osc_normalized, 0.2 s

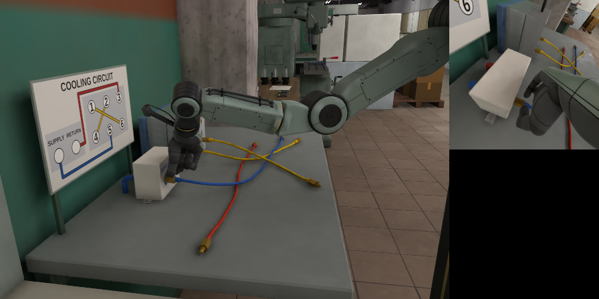R 252 721 900, -2 32 -95, 88 -45 -18, 12, tips 19 35 127, 23 78 131, 8 54 78, -13 51 69. Base. Camera -711 792 1277, 93 -21 -30, -23 -97 -3

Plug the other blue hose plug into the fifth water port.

[0.017, -0.115, 0.127, -0.018, 0.004, 0.029, 0.56, 0.007, -0.043, 0.004, -0.006, 0.031, -0.005, 0.000, -0.005, 0.030, 0.000, -0.001, 0.022, 0.000, 0.000, 0.000]
